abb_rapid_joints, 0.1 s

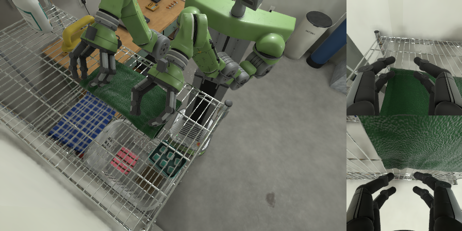R joints 14 84 51 24 135 140 32, 673 -307 1647, 77 -4 -64, 5 100 -1, 42, tips 18 -29 146, 18 29 147, -18 28 146, -18 -28 146. L joints -34 90 33 25 122 107 -109, 709 -103 1649, 88 -11 -47, -11 -99 1, 39, tips 18 28 147, 18 -27 147, -18 -29 147, -18 29 147. Torso joints 826. Camera 899 29 2078, -46 -14 -88, -41 91 7
T_ROB_R: MoveAbsJ [13.8,83.7,51.1,24.4,135.0,139.5,31.9], vmax, fine, tool0;
T_ROB_R: g_MoveTo 41.6;
T_ROB_R: Set_thumb [18.1,-29.0,146.2];
T_ROB_R: Set_index [18.4,28.6,146.5];
T_ROB_R: Set_middle [-18.4,27.6,146.3];
T_ROB_R: Set_ring [-18.4,-27.6,146.3];
T_ROB_L: MoveAbsJ [-34.0,89.6,33.0,24.9,122.1,107.1,-109.1], vmax, fine, tool0;
T_ROB_L: g_MoveTo 39.2;
T_ROB_L: Set_thumb [18.4,28.0,146.9];
T_ROB_L: Set_index [18.4,-27.3,146.6];
T_ROB_L: Set_middle [-18.4,-29.4,146.8];
T_ROB_L: Set_ring [-18.4,29.3,146.5];
Set_torso [826.3];

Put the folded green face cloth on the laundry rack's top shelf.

T_ROB_R: MoveAbsJ [14.3,83.0,56.5,24.7,133.3,142.9,30.0], vmax, fine, tool0;
T_ROB_R: g_MoveTo 40.6;
T_ROB_R: Set_thumb [18.1,-28.9,146.1];
T_ROB_R: Set_index [18.4,28.4,146.5];
T_ROB_R: Set_middle [-18.4,28.1,146.4];
T_ROB_R: Set_ring [-18.4,-28.1,146.4];
T_ROB_L: MoveAbsJ [-35.4,92.8,35.6,22.1,118.5,112.3,-112.3], vmax, fine, tool0;
T_ROB_L: g_MoveTo 39.9;
T_ROB_L: Set_thumb [18.4,27.4,146.8];
T_ROB_L: Set_index [18.4,-27.8,146.7];
T_ROB_L: Set_middle [-18.4,-29.0,146.8];
T_ROB_L: Set_ring [-18.4,28.8,146.5];
